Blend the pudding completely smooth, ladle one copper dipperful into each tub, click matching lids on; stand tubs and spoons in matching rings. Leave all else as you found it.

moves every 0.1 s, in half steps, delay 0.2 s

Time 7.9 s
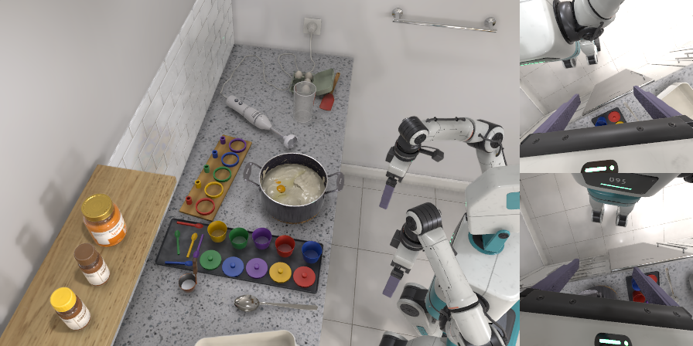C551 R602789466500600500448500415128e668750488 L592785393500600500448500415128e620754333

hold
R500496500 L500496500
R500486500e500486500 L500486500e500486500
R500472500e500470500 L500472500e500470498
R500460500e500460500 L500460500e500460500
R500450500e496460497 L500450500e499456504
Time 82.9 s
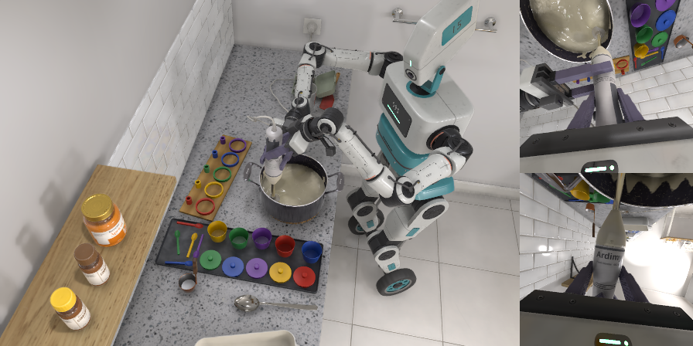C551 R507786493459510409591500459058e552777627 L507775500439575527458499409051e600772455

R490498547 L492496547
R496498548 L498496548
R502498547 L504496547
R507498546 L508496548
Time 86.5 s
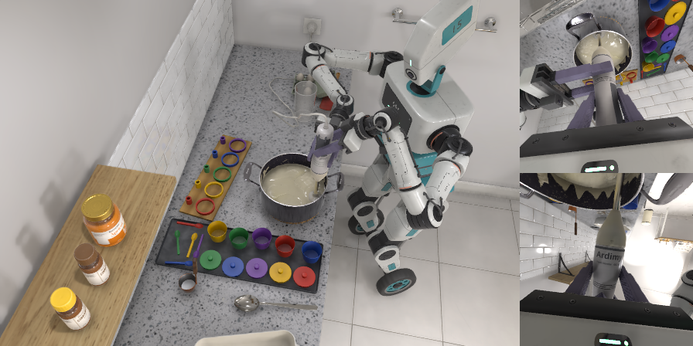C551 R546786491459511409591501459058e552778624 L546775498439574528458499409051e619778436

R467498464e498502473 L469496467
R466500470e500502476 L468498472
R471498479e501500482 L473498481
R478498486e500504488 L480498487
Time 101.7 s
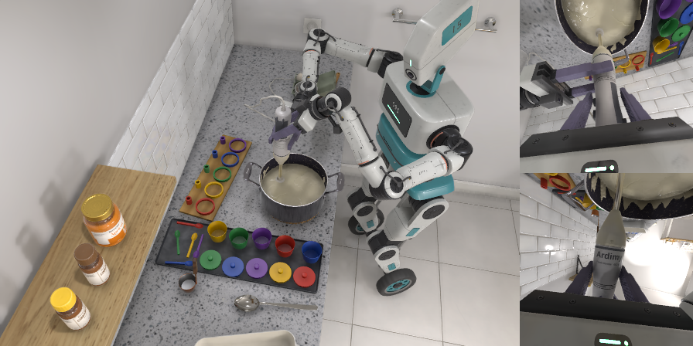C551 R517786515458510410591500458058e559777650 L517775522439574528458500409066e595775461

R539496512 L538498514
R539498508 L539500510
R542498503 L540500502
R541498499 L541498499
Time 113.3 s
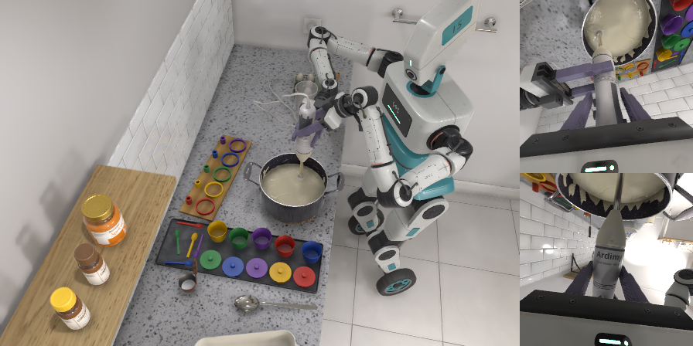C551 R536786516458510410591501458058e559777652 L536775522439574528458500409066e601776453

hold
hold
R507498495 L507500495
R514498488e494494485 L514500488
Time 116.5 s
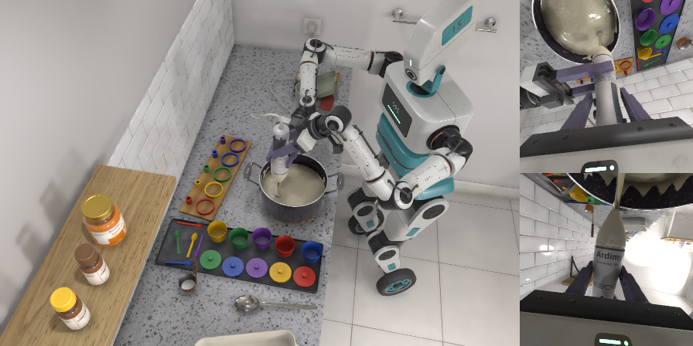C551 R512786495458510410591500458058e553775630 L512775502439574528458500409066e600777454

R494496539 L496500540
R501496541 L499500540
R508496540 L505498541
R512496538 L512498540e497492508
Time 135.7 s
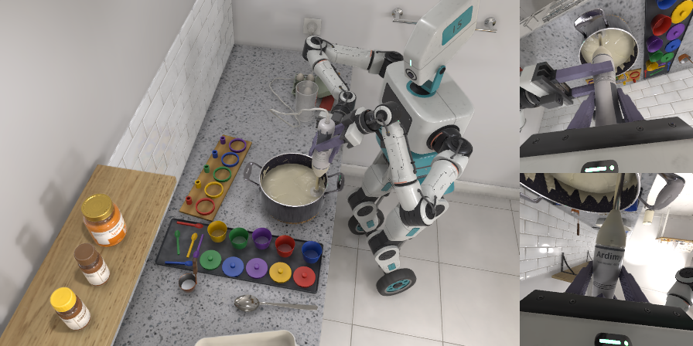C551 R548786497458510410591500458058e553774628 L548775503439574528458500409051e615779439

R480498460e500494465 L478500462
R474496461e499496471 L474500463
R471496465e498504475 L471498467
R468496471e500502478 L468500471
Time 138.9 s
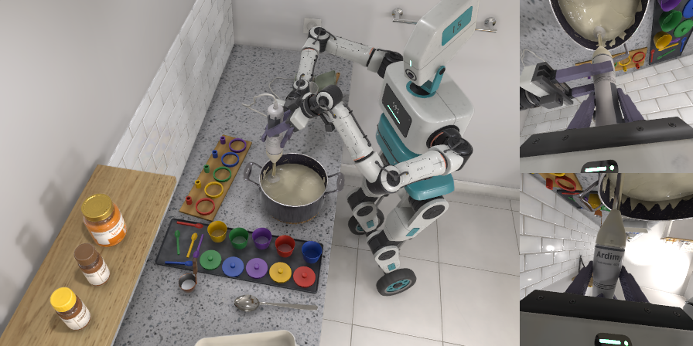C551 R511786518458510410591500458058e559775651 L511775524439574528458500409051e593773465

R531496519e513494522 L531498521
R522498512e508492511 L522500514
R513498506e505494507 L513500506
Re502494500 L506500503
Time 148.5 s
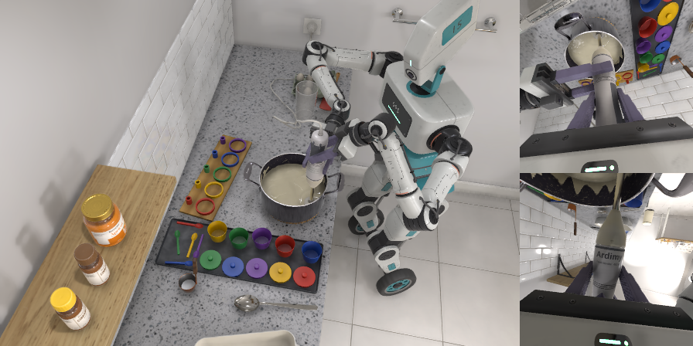C551 R541786485459511410591501459058e552772619 L541775491439574528458500409051e617782437

R459496481e500504488 L458498483
R456496485e500506490 L458498487
R455496491e499508494 L455498493
R452496496e499506496 L454498499
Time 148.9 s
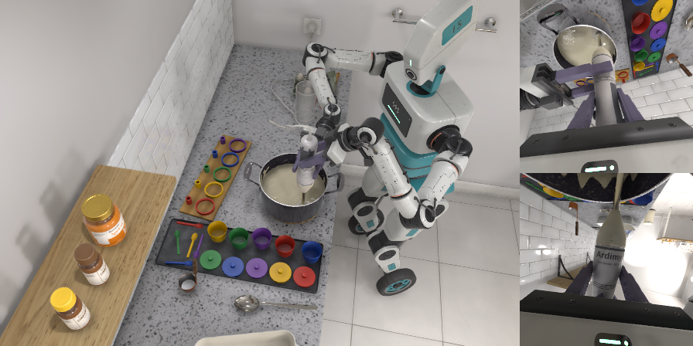C551 R532786481459511410591500459058e552773616 L532775487439574528458500409051e614781440

R453496500e500502502 L453498504
R452496506 L454498509
R454496511 L455498513
R457496515 L459498518
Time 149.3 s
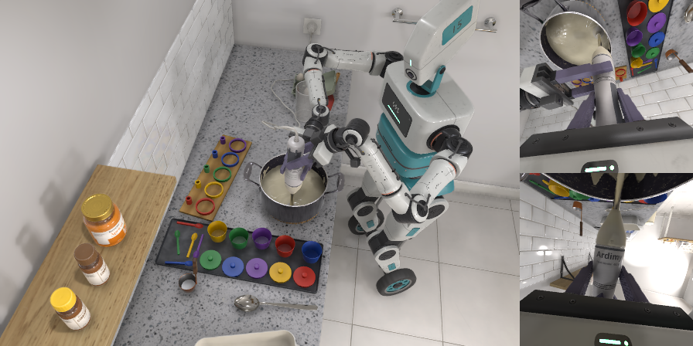C551 R522786481459511409591500459058e552773617 L522775487439575528458500409051e609779444

R467496517 L467498519
R477496515 L477498517
R489494508 L488496510
R496494501
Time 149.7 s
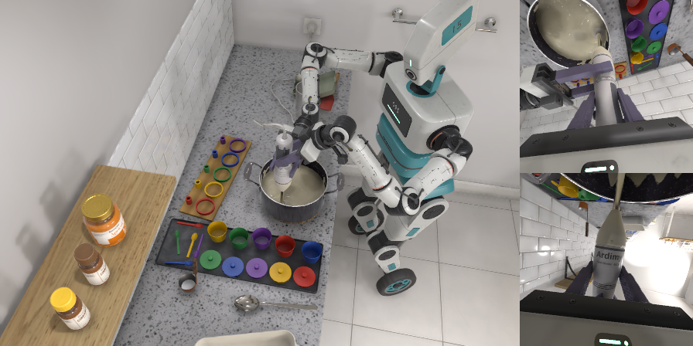C551 R515787484459511409591500459058e552773619 L514775490439575528458500409051e604778449

hold
hold
R493496505 L492498509
R484496514 L485498516
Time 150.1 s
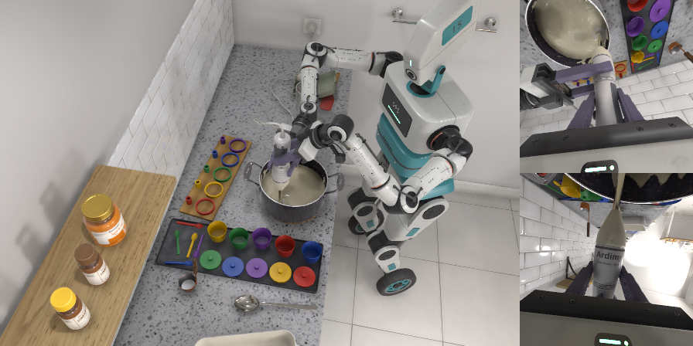C551 R514786484459511410591500458058e552773620 L514775491439575528458500409051e604777449

R476496524 L475498526
R471496532 L472498534
R474496536 L474498538
R477496541 L477498543
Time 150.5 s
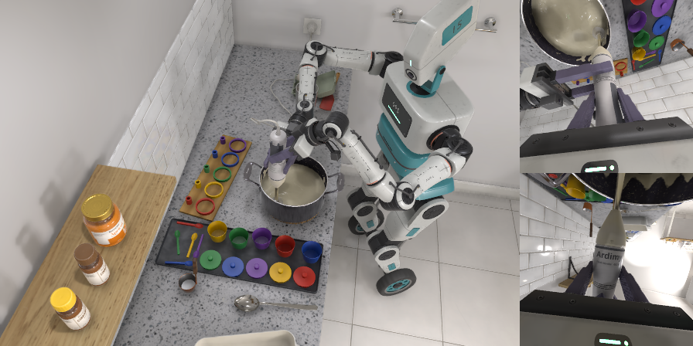C551 R510786489459510409591500459058e552774624 L509775495439575528458499409051e600776453

R483496544 L482498546
R487496544 L488498547
R493496543 L495498546
R499496546 L498498548
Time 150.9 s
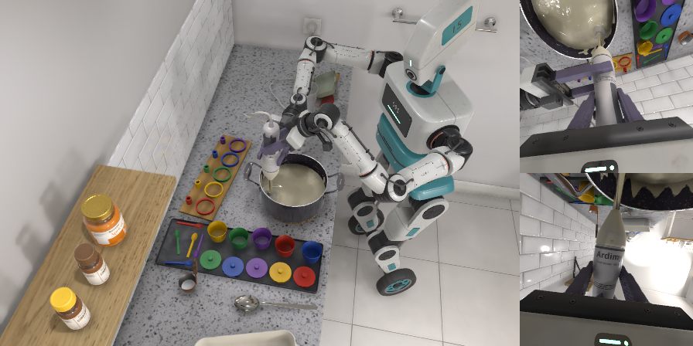C551 R505786498459510409591500459058e553774631 L505775504439574527458499409051e596774459

R502496547 L504498549
R509496546 L508498548e492494515
R513496543 L515498545e497494508
R520496542 L519498544
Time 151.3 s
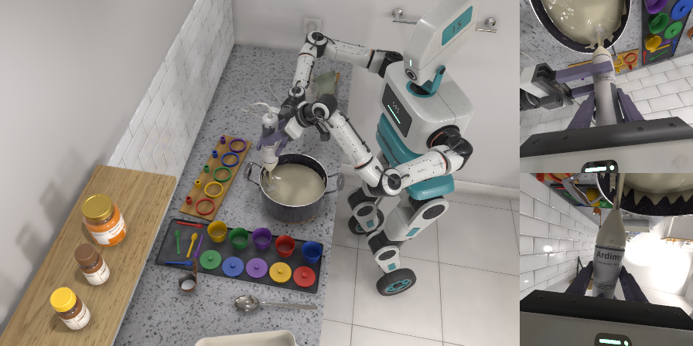C551 R506786508459510409591500459058e556774641 L505775515439574527458499409051e594774463

R524496540 L523498542
R528496537 L528498539
R533498534e517490533 L533498536
R536498530e517494533 L535500532
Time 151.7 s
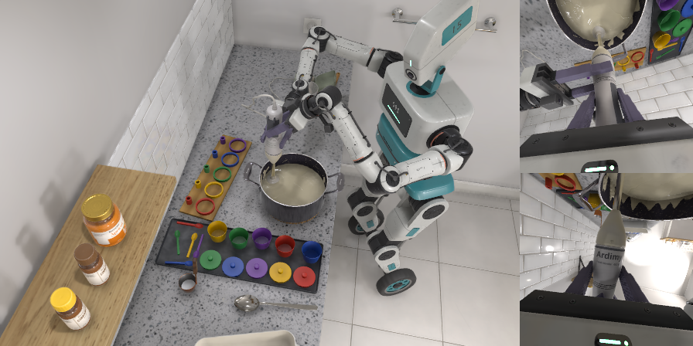C551 R510786517459510409591500459058e559774650 L510775523439574527458499409051e593773465

R541498525e516498529 L540500527
R541498521e516496529 L543500523
R544496517 L543498519
R544496513 L546498514
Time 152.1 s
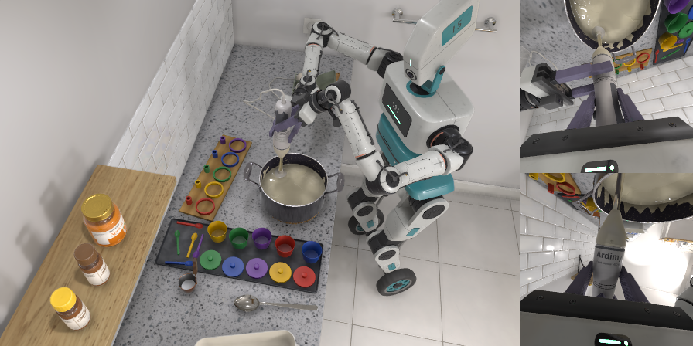C551 R518786523459510409591500459058e563774657 L518775529439574527458499409051e593774464

R548498506 L547498508
R548498502 L548500502
R547498496 L547500498
R546498491 L546500493
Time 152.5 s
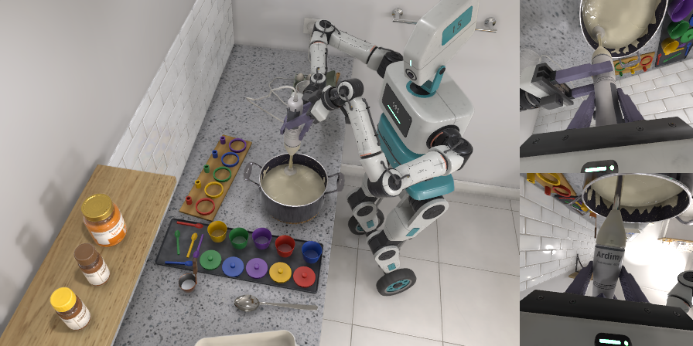C551 R528786525459510410591500458058e565774660 L528775531439574527458499409051e595774462

R545498485 L545500487
R544498481 L543500483
R542496477e486490473 L542500478
R539496472e483486465 L539498474
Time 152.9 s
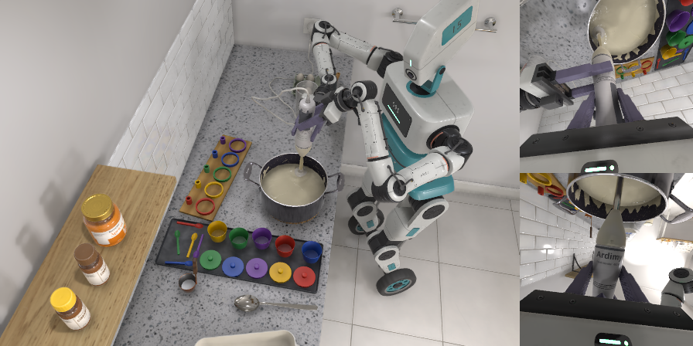C551 R538786522458510410591500458058e563775658 L538775528439574528458499409051e598775457

R536498467 L535500469e530494464
R530498462 L530500466e540490456
R527498460 L526500462e539494460
R523496459 L523498461e531504469
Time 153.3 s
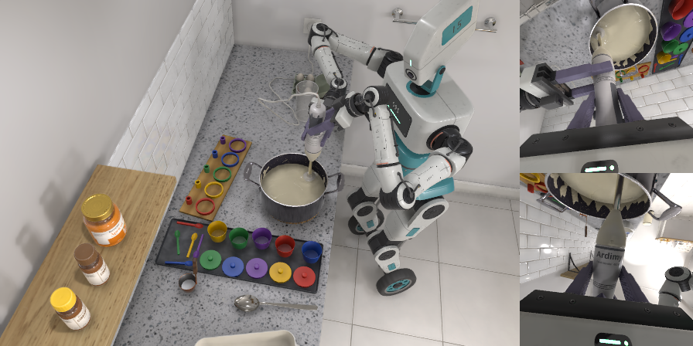C551 R545786515459510410591500458058e559773650 L545775521439574528458499409051e604775449

R517496456 L517498458
R514498454 L513500458
R508496453 L507498455
R504498452 L503500456
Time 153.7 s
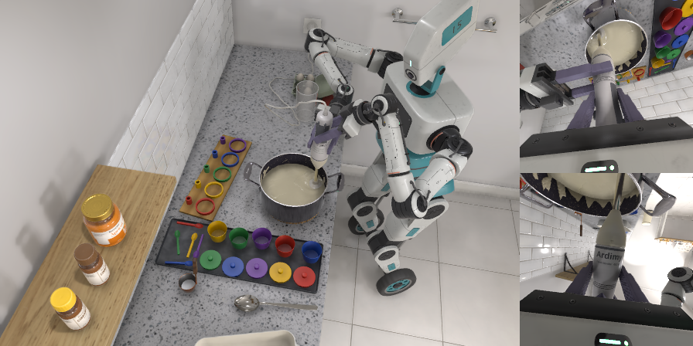C551 R549786506459510410591500458058e555772638 L549775512439574528458499409051e611777443

R496498453 L497500455
R491498454e494496452 L491500456
R487496455e495496459 L487498457
R483496457e497500459 L482498461
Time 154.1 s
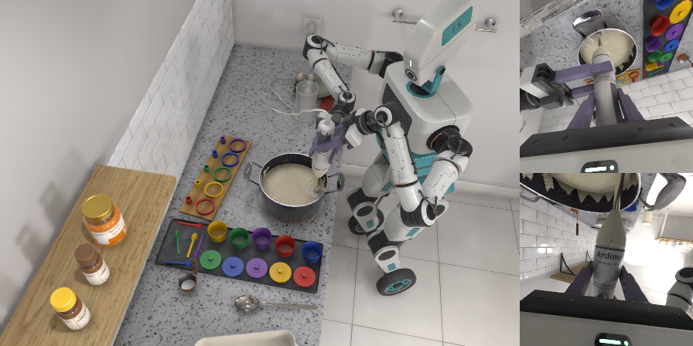C551 R548786496459511410591500458058e553772628 L548775502439574528458499409051e616779438

R476498460e498502463 L476500462
R472498461 L471500465
R469498465 L469500467
R466498470 L468500472
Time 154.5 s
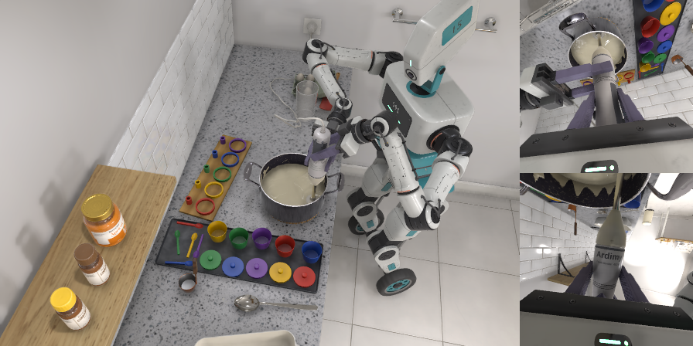C551 R543786487459511410591500458058e553772621 L543775494439574528458499409051e618780437

R471496477 L471498481
R478496486 L478498488
R487496492 L489498494
hold
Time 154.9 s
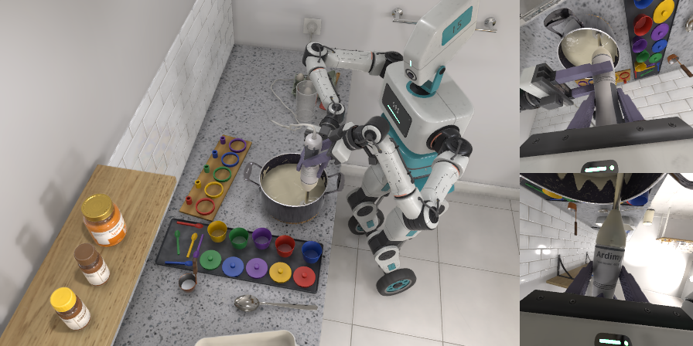C551 R537786483459511410591500458058e552772618 L537775489439574528458500409051e617781438

hold
hold
R491496494 L492500497
R481496491 L481500493
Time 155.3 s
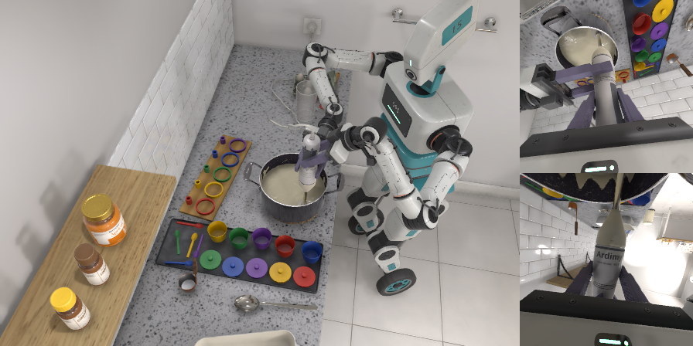C551 R536786482459511410591500459058e552772617 L536775489439574528458500409051e617781438

R467496489e500502490 L469500493
R459496489e501498496 L459498493
R454496495 L454498497
R452496498 L453498502
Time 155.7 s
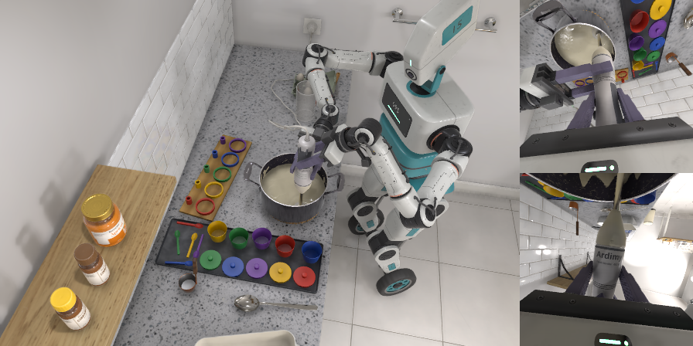C551 R530786481459511409591500459058e552772616 L530775487439574528458500409051e614780440

R453496504 L454498507
R454496511 L455498513
R455496515 L457498517
R458496522 L458498523
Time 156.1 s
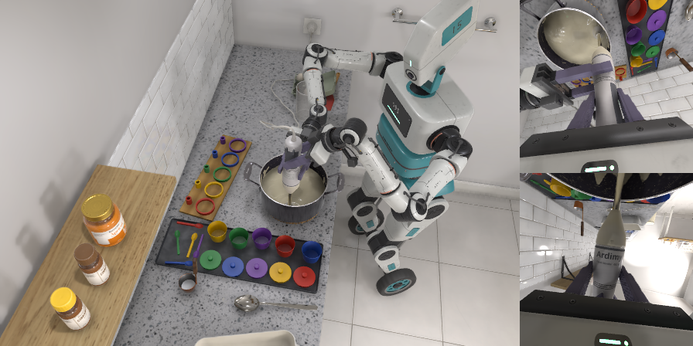C551 R520786481459511409591500459058e552773617 L520775488439575528458499409051e608778445

R459496526 L461498528
R463496528 L465498531
R466496533 L468498535
R472496538 L471498540
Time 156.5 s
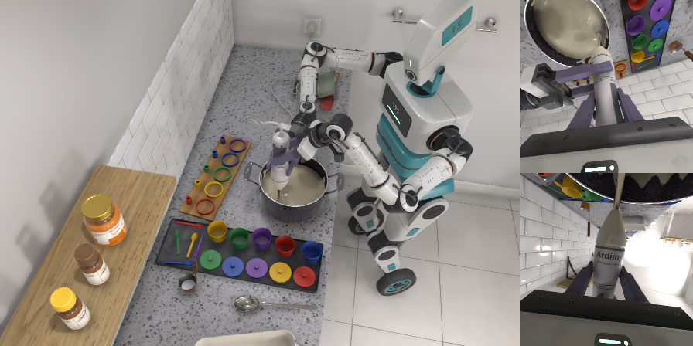C551 R512786487459510409591500459058e552774622 L511775493439575528458499409051e602776451

R475496541 L477498543
R481496541 L481498543
R487496544 L486498546
R491496545 L492498547
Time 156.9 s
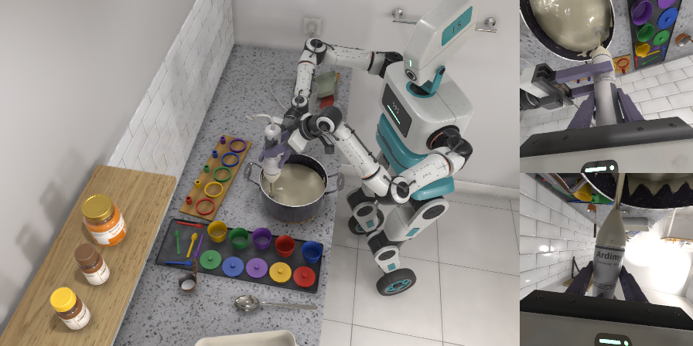C551 R506786495459510409591500459058e553774629 L506775501439575527458499409051e598774457

R497496546 L496498548e489490518
R500496547 L502498549
R507496546 L508498548
R511496544 L513498547
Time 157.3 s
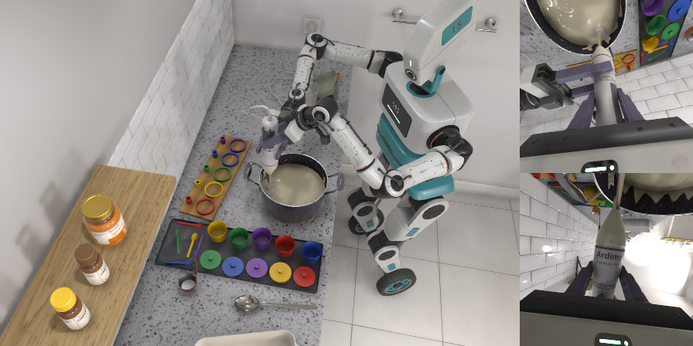C551 R505786505459510409591500459058e555774638 L505775511439574527458499409051e595773462

R517496543e516490541 L517498545
R522496542e517492543 L523498544
R528496539e516496537 L528498541
R531496535e517496535 L530498537
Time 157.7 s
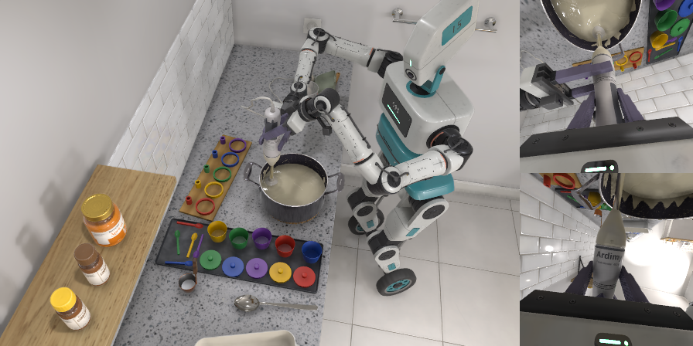C551 R509786515459510409591500459058e558773647 L508775521439574527458499409051e593773464

R534498530e517494533 L535500532
R538498526 L538500528
R541496523 L543498525
R544496517 L543498519
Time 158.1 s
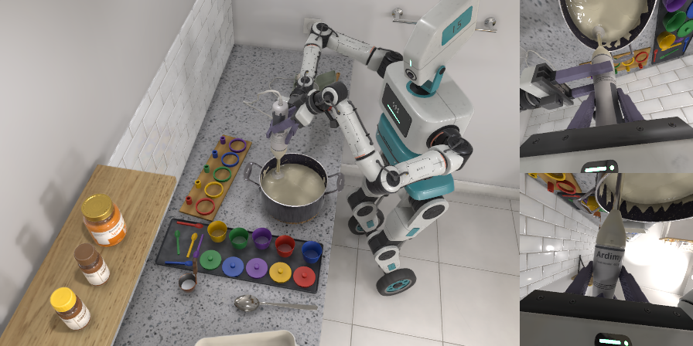C551 R516786521459510409591500459058e562773655 L515775528439574528458499409051e593773464

R544498513 L546500516
R545498507 L547500510
R546496503 L548498504
R547496498 L547498500
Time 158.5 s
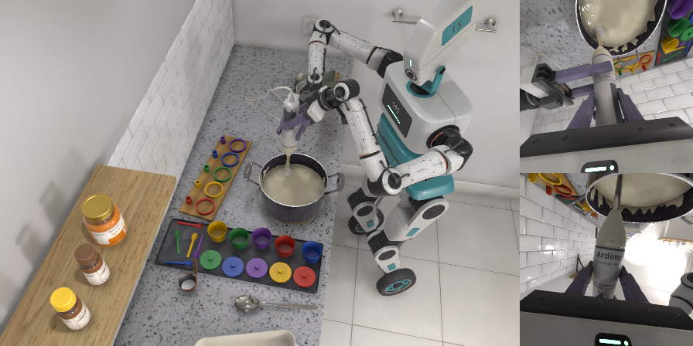C551 R525786525459510409591500459058e564774660 L525775531439574528458499409051e595774462

R546498491 L546500493
R545498487 L546502489
R544498481 L545500483
R542498477 L542500478
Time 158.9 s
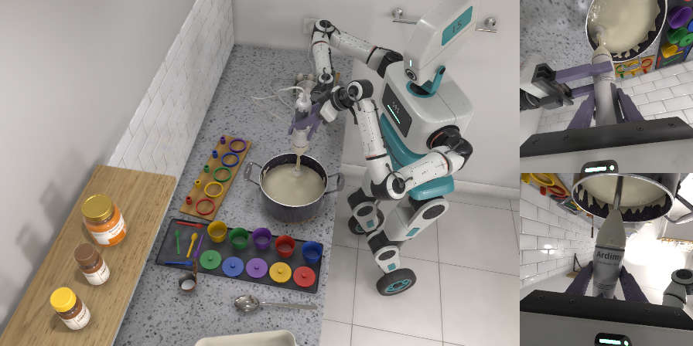C551 R535786523459510410591500458058e564774659 L535775529439574528458499409051e597774458

R539498474e483492467 L538500476
R535498469e482486463 L535500471
R532498465 L532500467
R529498460 L528500462
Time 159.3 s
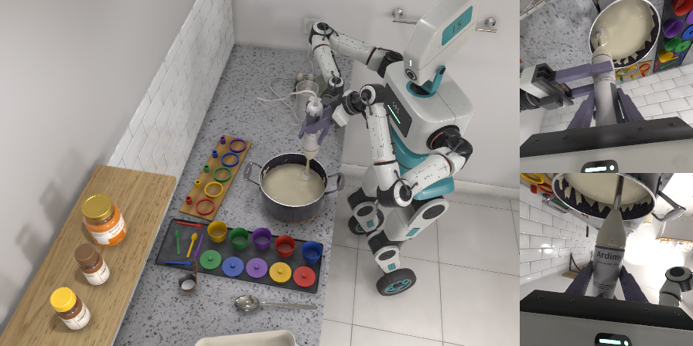C551 R543786518459510410591500458058e560773653 L543775524439574528458499409051e601776452

R523498457 L523500461e532506465
R519498457 L519500459e538496464
R513496456 L515498458e543492462
R509496455 L509498457e537496470
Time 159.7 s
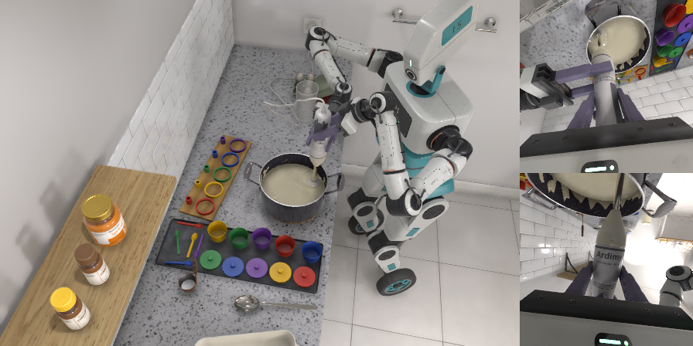C551 R548786509459510410591500458058e556772642 L548775515439574528458499409051e608777445

R504496462 L504498464
R503498472 L502500476
R502498486 L502500488
hold
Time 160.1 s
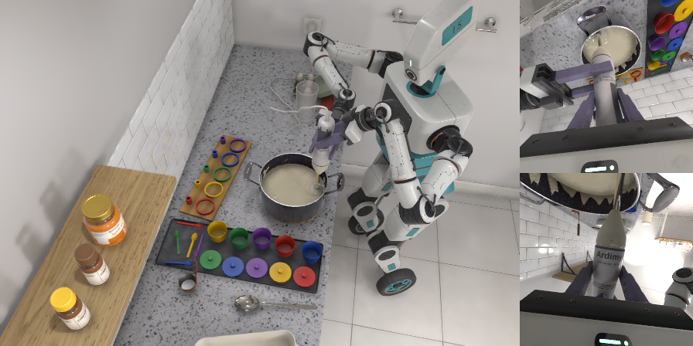C551 R549786501459511410591501458058e554772633 L549775507439574528458499409051e614777440

hold
R500496510 L502500512
R500496524 L500500526
R498496540e510496540 L497500542
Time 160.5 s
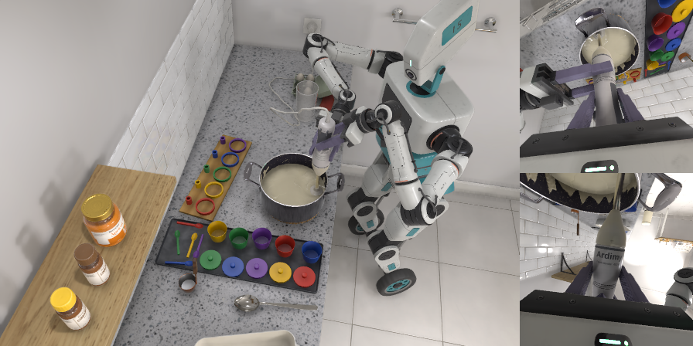C551 R549786501459510409591501459058e554772633 L549775507438574528458499409051e614777440

R492496549e516492553 L491500553
R485498552e519498560 L485500554
R477496551e521502560 L477498553
R470496548e523500556 L472498550
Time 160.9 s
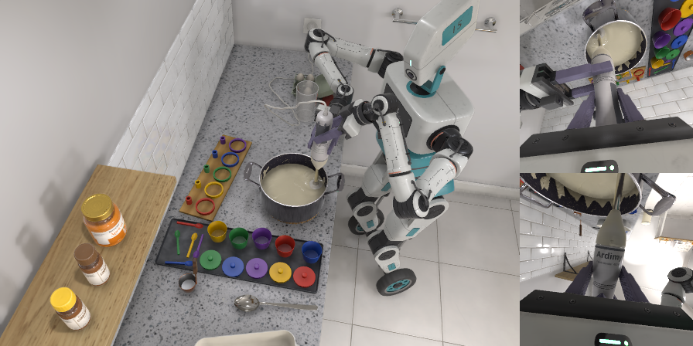C551 R548786511459510409591500459058e557773644 L547775517439574527458498409051e608774446

R464498545e525502549 L466500545
R457498538e522502542 L459500540
R452496533e520500538 L454498533
R449496526e516498527 L451498526
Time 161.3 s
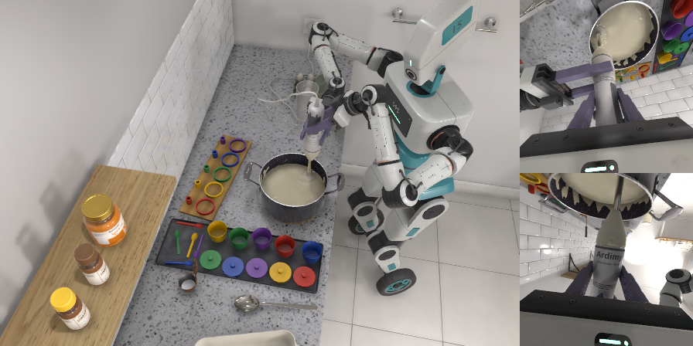C551 R540786520459510409591500459058e562774656 L540775526439574527458499409051e601772453

R446496518e510498516 L448498520
R443496511 L445498511
R445496503 L444498505
R444496495 L446498497
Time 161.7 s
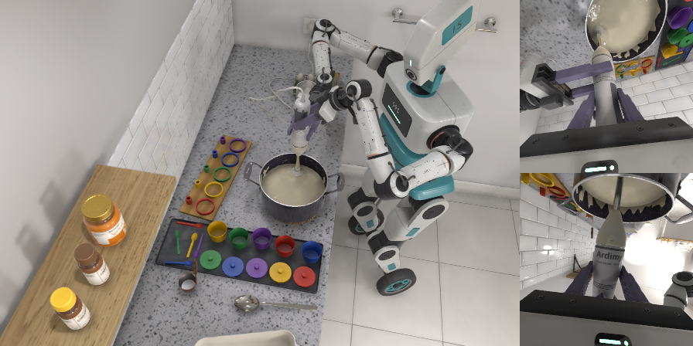C551 R529786524459511409591500459058e565773660 L529775531439575527458499409051e597771459

R447496487 L447498489
R449496479 L450498482
R452496474 L451498476
R455496466 L456500469
